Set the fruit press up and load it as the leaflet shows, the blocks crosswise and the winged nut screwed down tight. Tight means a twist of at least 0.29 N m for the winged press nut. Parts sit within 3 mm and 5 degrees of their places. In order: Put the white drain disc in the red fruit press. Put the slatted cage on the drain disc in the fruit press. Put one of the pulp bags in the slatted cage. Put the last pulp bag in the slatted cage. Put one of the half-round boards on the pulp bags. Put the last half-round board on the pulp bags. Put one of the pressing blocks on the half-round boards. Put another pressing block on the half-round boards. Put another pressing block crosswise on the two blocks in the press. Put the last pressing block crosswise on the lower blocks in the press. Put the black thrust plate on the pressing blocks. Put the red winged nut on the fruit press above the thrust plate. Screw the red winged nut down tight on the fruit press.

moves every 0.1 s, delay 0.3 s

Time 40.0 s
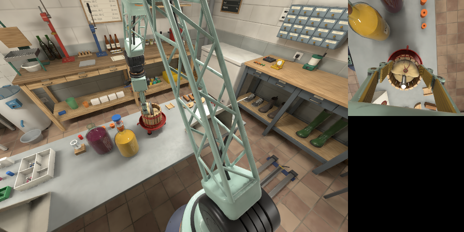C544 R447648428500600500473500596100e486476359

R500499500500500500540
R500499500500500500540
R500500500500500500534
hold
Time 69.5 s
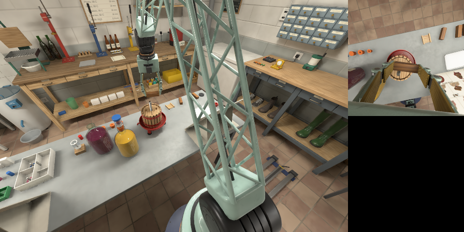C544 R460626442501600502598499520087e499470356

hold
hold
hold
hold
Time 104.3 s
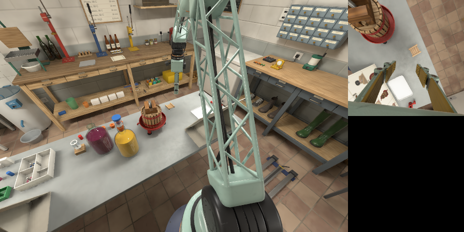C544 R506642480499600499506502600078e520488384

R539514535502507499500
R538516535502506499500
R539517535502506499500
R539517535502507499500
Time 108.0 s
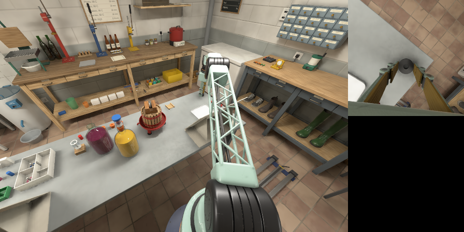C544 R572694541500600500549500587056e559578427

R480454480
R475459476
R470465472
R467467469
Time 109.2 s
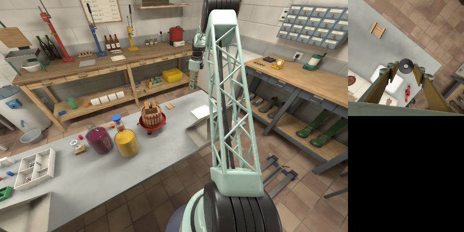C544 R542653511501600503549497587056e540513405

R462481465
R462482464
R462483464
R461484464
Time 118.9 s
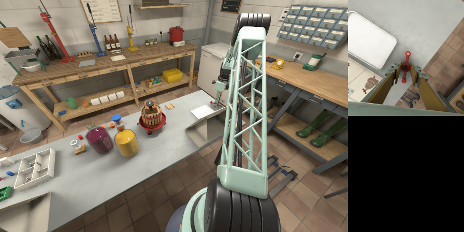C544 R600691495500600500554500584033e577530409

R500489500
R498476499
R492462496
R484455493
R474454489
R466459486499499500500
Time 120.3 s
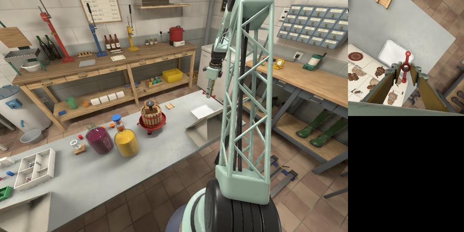C544 R572655482501600502553498585033e558496391

R453480480
R453481479498499502500
R452481479
R452482479
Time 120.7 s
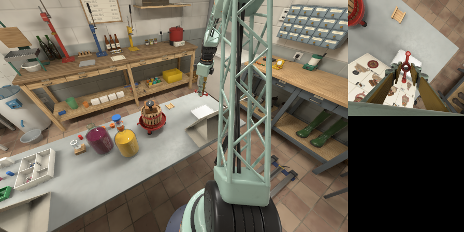C544 R552646473501600501552498585033e546485382

R452483479499499501500
R452484479
R451485479
R451486479
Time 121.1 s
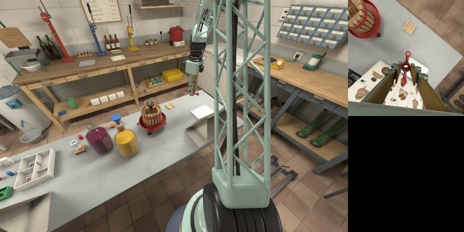C544 R532638464501600501552499586033e535477373

R451486479
R451487479498499501500
R451488479
R451489479
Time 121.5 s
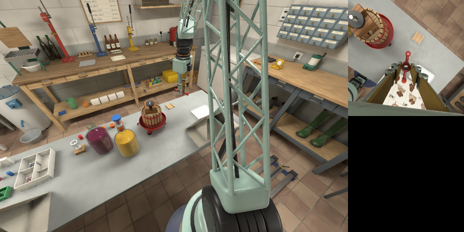C544 R511631455501600501551498586033e524471364

R450490478499499502500
R450491478
R450493479
R451495479
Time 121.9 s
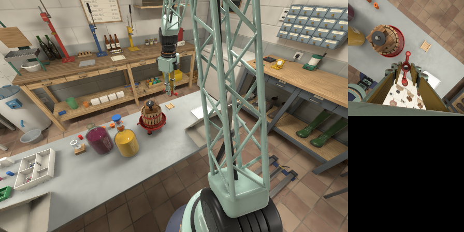C544 R490626445501600500551499586033e514467357

R456499482499499501500
R464501484
R477505490
R487507495
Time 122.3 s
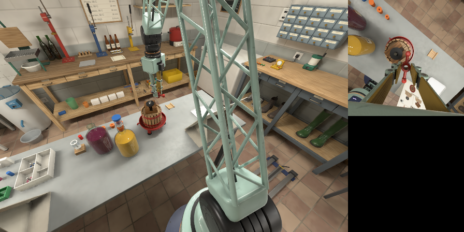C544 R468623436501600501550499587033e504465350

R495505499
hold
R500499500
hold
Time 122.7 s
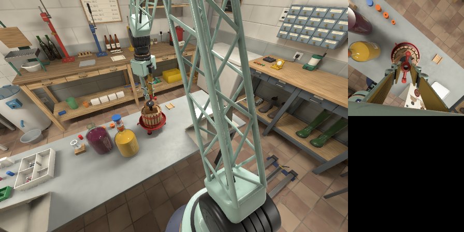C544 R457625431501600500549499587033e498466349

hold
hold
hold
R500504500
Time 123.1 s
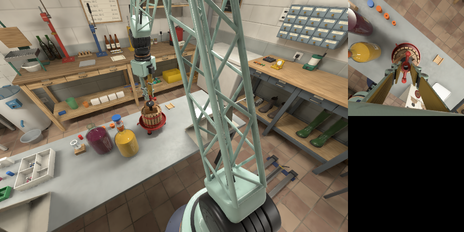C544 R457625431500600500549500587033e498466349

R500509500
R499510500
R500507499500503500500
R500504499500517500500
R500502501501532501500
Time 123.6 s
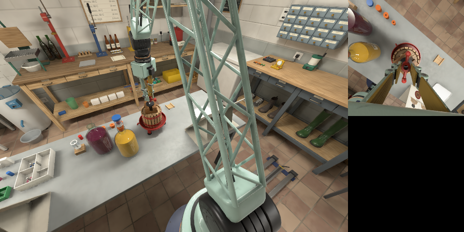C544 R457628431500600500549500587033e498467350

R500500500500539501500
R500500500500540500500
R499500500499539500500
R500500500500540500500
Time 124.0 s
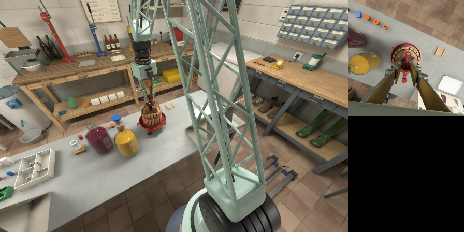C544 R457629431499600500575500566033e497467351

R500500500500540500500
R500500500500540501500
R500500500499539501500
R500500500500539500500
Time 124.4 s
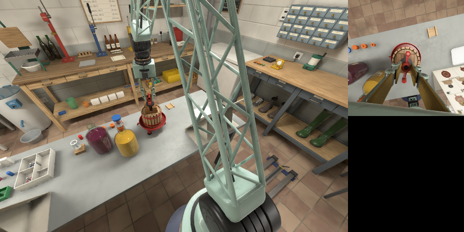C544 R457629431500600500599500511033e497467351

R500500500500540500500
R500500500500540500500
R500500500500539501500
R500500500500540501500
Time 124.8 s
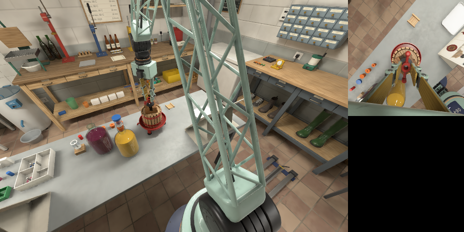C544 R457629431500600500588500452033e497467351

R500500500500540500500
R500500500500540500500
R500500500500540500500
R500500500500539501500
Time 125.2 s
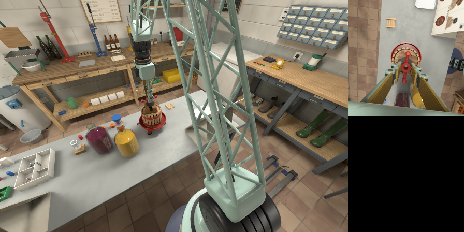C544 R457629431500600500544500410033e497467351

R500500500500539500500
R500500500500540500500
R500500500500540500500
R500500500500532501500
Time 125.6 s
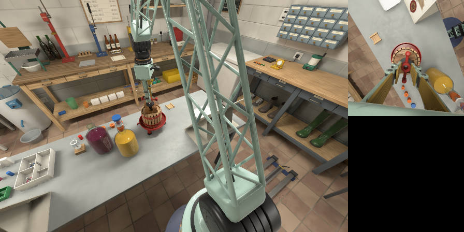C544 R457629431500600500485500401033e497467351

R500499500500516500500
hold
hold
R500500500500501500516
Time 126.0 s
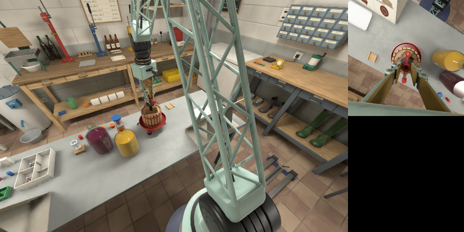C544 R457630431500600501438500422033e497467351

hold
hold
hold
R500499500
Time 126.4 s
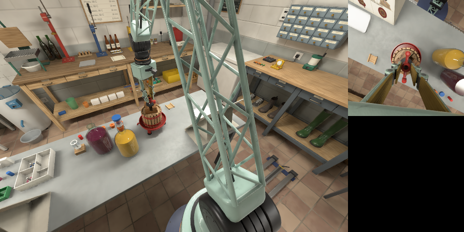C544 R457630431500600500436500423034e497467351

R500489500
R500479503
R505482519
R510495538500499500460
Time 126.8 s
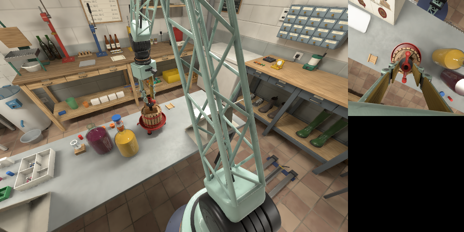C544 R457629430500600500436500423050e497467351

R510507536499500500460
R506512519500500500460
R501514506501500500463
R500515502
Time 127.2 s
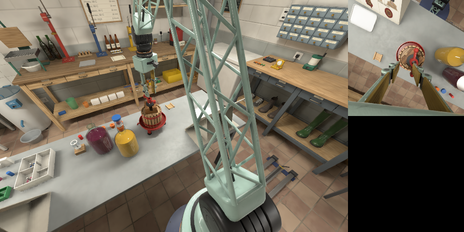C544 R459624441500600500437500423043e499468352

R501510501
hold
R500500500
hold
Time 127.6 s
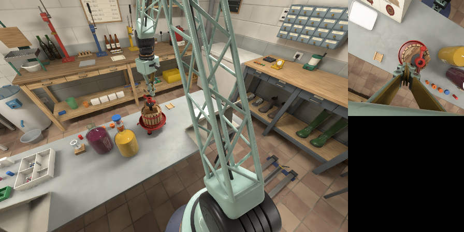C544 R460629444500600499437500423000e498472359

R502500498500499500500
R513500492500493500500
R524500483500487500500
R524499469500483501500
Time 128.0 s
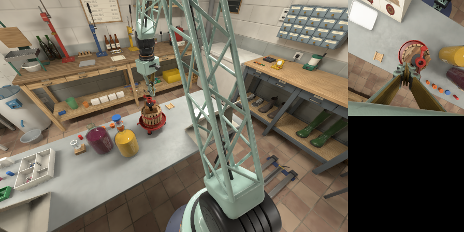C544 R460630444500600500437500423000e498472359

R515499456500482500500
R497499451500482499500
R477500456499482499500
R460501471498483499500
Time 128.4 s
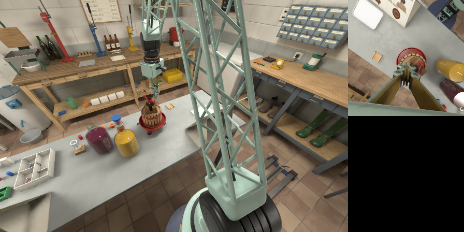C544 R469630434499600500454500411000e503468354

R451501488498483499500
R453501513498482500500
R461502531498482500500
R479502545498483501500
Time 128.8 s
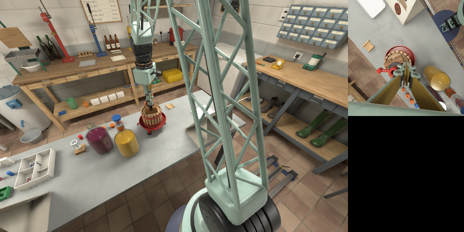C544 R458630418500600502479502402000e499462343

R498502550499483502500
R521502545500482503500
R538501534501482502500
R548500513502483502500
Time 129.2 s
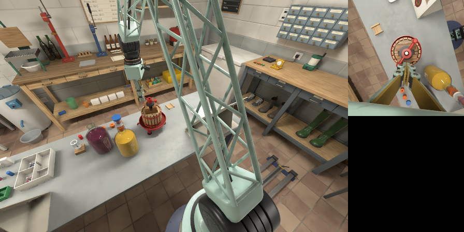C544 R445630432502600499506499400000e490470351

R550501492502483501500
R540499471502482500500
R525499458501482499500
R503500451500483499500
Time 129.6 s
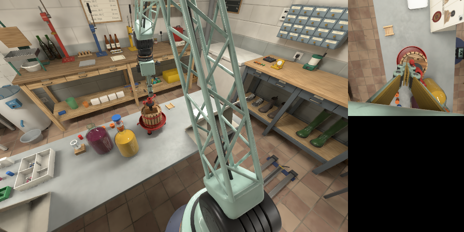C544 R461631442500600499532499405000e497473359

R483500453500483499500
R464500467499482498500
R452500485498482498500
R451502508497483499500
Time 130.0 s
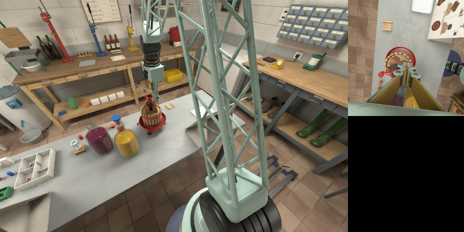C544 R467631424498600501556502417000e504464349

R458502527498483500500
R475502543498482501500
R493502551499482502500
R517501547500483502500
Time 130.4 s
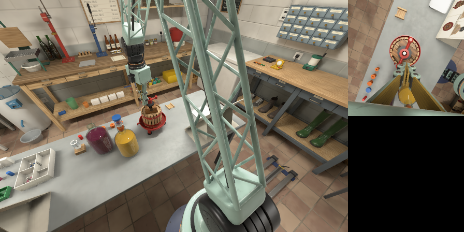C544 R449630421501600501576500435000e494465345

R535501536501483502500
R547500518502482502500
R550501497502483501500
R542501475502483500500
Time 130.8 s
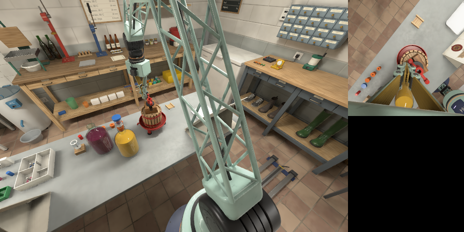C544 R449631440501600498591498458000e491474357

R528500460501483500500
R507499452501482499500
R486499453500482498500
R466500463499482498500
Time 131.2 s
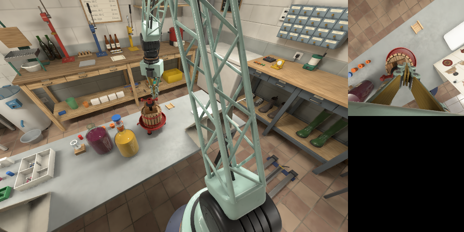C544 R468631436499600500599501484000e502469356

R454500480498483498500
R452502503498483499500
R455502524498482500500
R471502540498482500500
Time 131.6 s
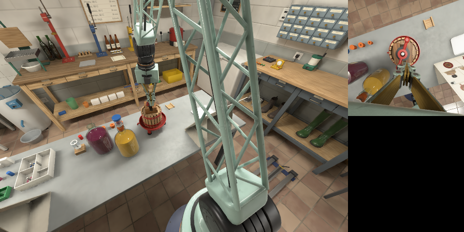C544 R460631419499600502599501511000e500462344

R489501549499483501500
R512501548500483502500
R531501540501482502500
R544502522501483502500
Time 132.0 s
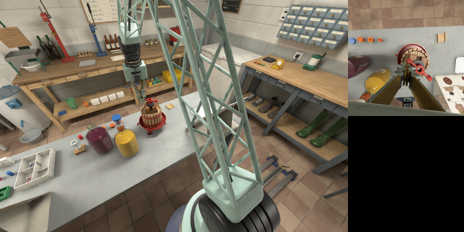C544 R445631430502600500593498537000e490469350

R550502502501483501500
R544500479502483501500
R532499462502483500500
R511499452501482499500
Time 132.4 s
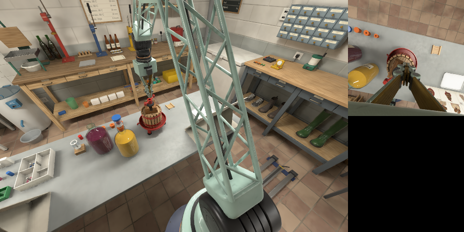C544 R459632443500600498580501560000e495474360

R491499452500482498500
R472501461499482498500
R459501475499483498500
R458501492498483499500
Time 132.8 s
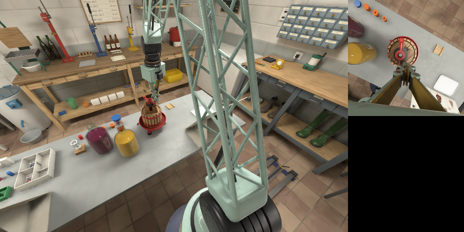C544 R468632427498600501560500580000e504465351

R465499505498482500500
R485487509498482501500
R504474508498483501540
R517477521500483501540
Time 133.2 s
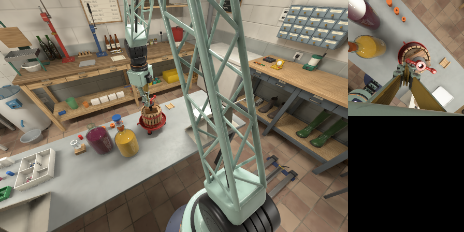C544 R453632418501600502537498593000e496464344

R519493536500483501540
R512502530499489501540
R506501512499497500540
R501500501501500500532
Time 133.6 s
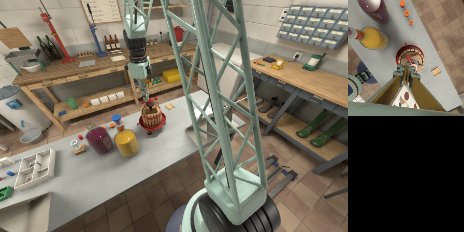C544 R455624425500600501511499599002e497463344

hold
hold
hold
hold
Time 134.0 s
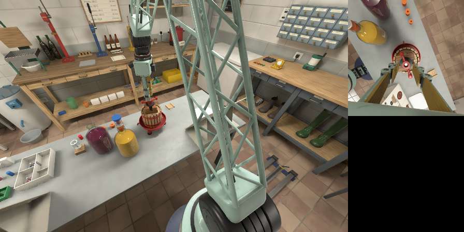C544 R457625430499600499504501600054e499466349

hold
R500508500
R500516500500499500500
R499519500
R500514500
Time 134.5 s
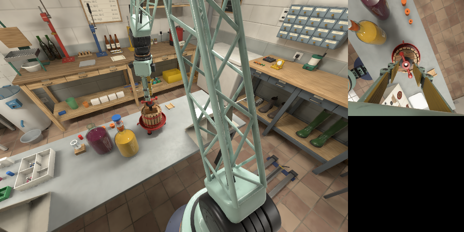C544 R457624431499600500505500600054e498465349

R500508500
hold
hold
R500499500500499500460
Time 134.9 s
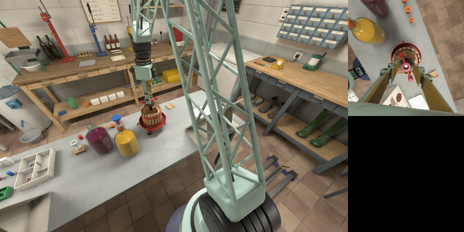C544 R457631431500600500504500600054e497468352

R500500500500499500460
R500500500500500500460
R500500500500500500460
R500500500500500500464
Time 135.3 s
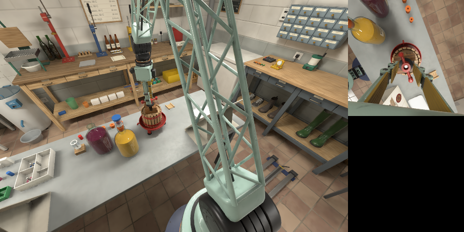C544 R457632431500600500503500600054e497468352

R500500500
R500500500500503500500
R500500500500517500500
R500500500500533499500
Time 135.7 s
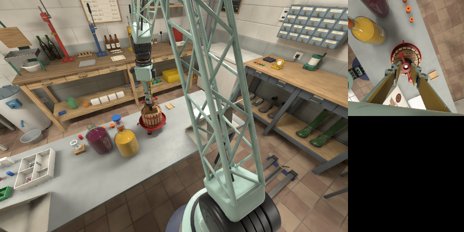C544 R457632431500600500503500600033e497468352

R500500500500539499500
R500500500500540500500
R500500500501540501500
R500500500501540500500
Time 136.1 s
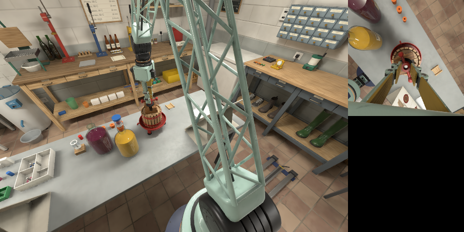C544 R457632431500600500529500596033e496468352

R500500500500540500500
R500500500499540500500
R500500500500540500500
R500500500500540500500
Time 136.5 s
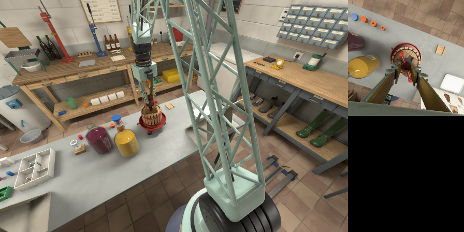C544 R457632431500600501579500562033e496468352

R500500500500538500500
R500499500500536500500
R500500500500526501500
R500499500500512501500
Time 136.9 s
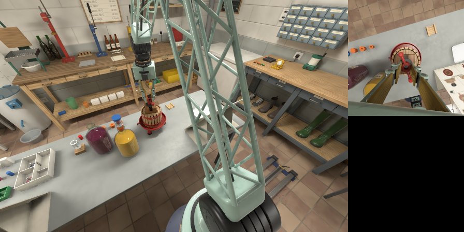C544 R457632431500600500600500505033e496468352

hold
hold
hold
hold
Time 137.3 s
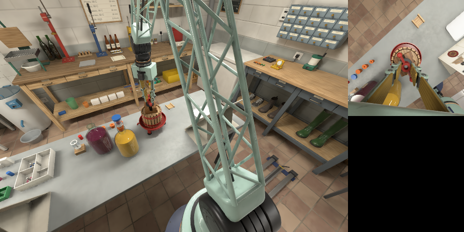C544 R457632431500600500595500470033e496468352

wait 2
R500498500500509500500
R500498500500515500500
R500498500500512500500
R499498500500507500500
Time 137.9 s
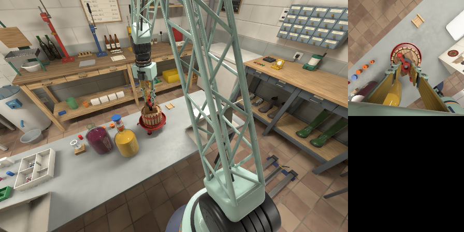C544 R457632431500600500595500469033e496468352

hold
hold
R500498500500503500522
hold
